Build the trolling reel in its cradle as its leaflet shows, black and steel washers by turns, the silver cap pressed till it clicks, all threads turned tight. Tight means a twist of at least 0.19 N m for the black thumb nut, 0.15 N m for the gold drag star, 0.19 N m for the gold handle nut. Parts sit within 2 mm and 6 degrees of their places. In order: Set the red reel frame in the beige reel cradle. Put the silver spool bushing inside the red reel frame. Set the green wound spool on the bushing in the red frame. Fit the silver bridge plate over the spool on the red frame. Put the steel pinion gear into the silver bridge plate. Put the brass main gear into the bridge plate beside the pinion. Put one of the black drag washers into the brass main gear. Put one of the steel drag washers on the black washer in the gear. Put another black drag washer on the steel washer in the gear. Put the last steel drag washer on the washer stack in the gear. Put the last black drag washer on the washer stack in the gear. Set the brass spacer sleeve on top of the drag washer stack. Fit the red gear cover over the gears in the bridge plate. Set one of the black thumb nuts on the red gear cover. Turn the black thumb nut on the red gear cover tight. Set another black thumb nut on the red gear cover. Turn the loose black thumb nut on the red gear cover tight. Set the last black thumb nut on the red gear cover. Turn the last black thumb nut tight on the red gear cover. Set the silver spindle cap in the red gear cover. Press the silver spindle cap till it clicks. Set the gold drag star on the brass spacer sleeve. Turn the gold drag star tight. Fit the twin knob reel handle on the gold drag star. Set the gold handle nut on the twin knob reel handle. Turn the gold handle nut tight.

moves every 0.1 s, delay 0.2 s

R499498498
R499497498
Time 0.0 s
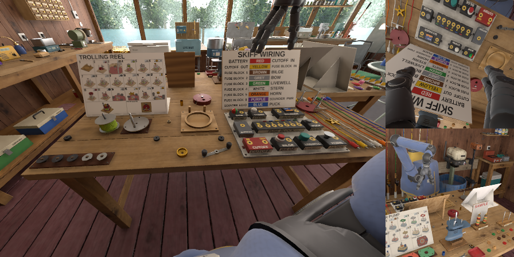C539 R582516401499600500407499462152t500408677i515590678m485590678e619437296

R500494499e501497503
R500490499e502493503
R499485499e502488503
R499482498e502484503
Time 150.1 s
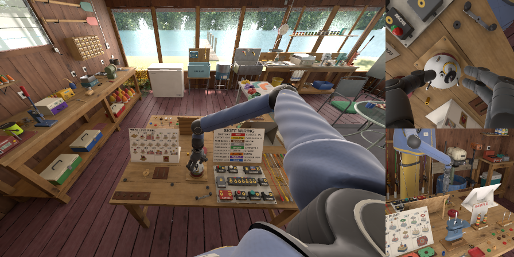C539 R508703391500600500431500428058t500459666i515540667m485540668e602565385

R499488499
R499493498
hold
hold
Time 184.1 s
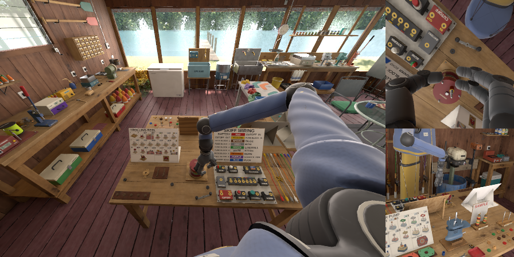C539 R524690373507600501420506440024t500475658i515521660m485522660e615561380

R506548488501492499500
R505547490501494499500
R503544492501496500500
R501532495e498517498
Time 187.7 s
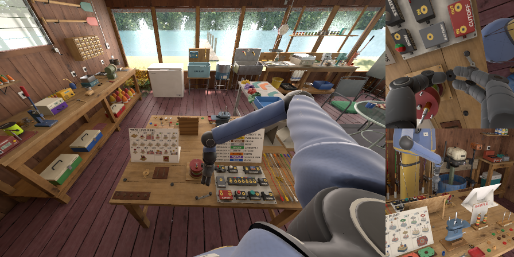C539 R527703370504600505471506405012t500482659i515516661m485517660e616569379

R487484528498455500500e499485502
R487493527499455500500e494488504
R488498524499455500500
R489500520498456500500t500511493
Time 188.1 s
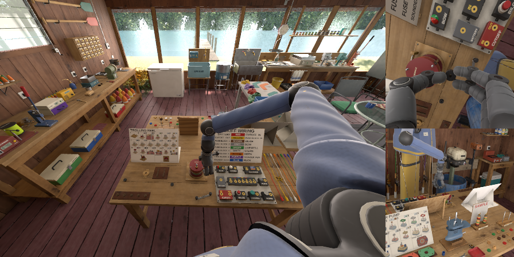C539 R522694380501600503535503406012t500482659i515516661m485517660e617560379

R491499516498458500500i500489493e491493504
R494502511499462500500m500491495
R496505506500473500500
R498509501500484500500
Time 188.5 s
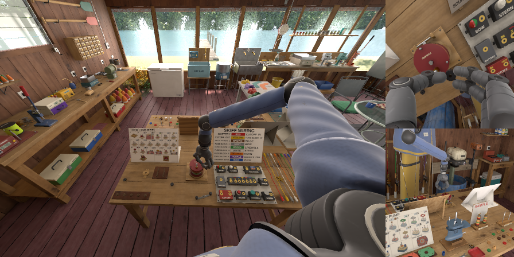C539 R518693388500600500583500445012t500482659i515516661m485517660e613556381

R500509499
R500507499
R500504499
R499503499
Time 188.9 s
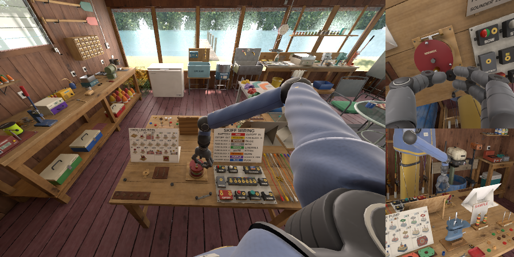C539 R517697390500600500593500463012t500482659i515516661m485517660e610556383

R499502498
R499501498
hold
hold
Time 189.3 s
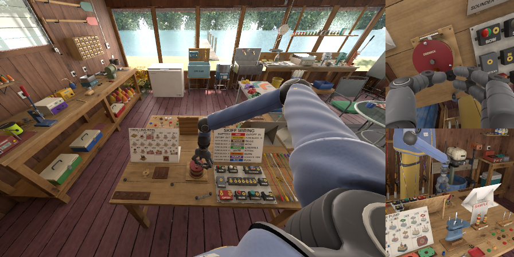C539 R517699390500600500593500462012t500482659i515516661m485517660e610558383

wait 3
R499500499501499500500
R500502501502499500500
R501504502503500501500
R501504502503500502500
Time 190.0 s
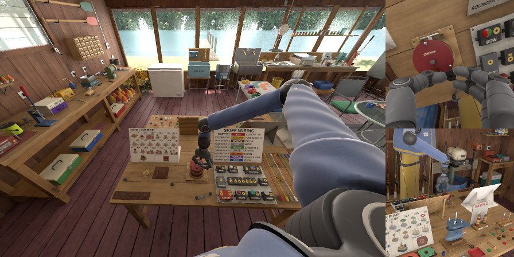C539 R517699390499600501593501463012t500482659i515516661m485517660e610558383

R501503501503500502500
R500503501503500502500
R500503501
R500504500
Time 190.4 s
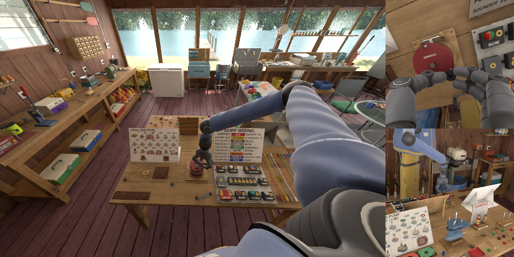C539 R518701392496600505593505463012t500482659i515516661m485517660e613559381

R499504499
R499505499
R499504499
R500504498
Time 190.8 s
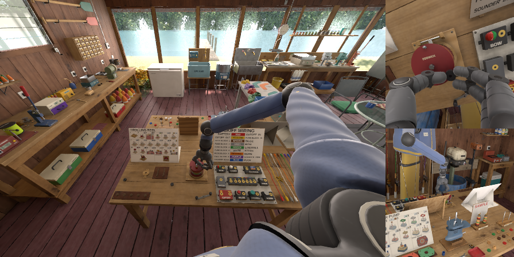C539 R518704392496600505593506463012t500482659i515516661m485517660e613561381

R500504498
R500504499
R499503499
R499498499t500512494i500487493m500490495
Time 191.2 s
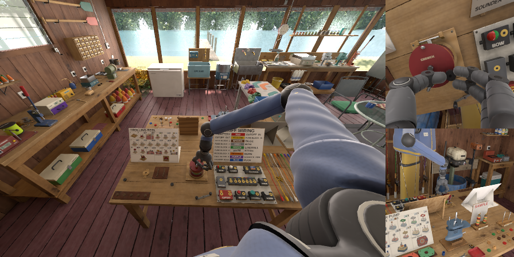C539 R518706392496600506593506463012t500482658i515516661m485517660e613562381

Rm500489495
Ri500487492
hold
hold
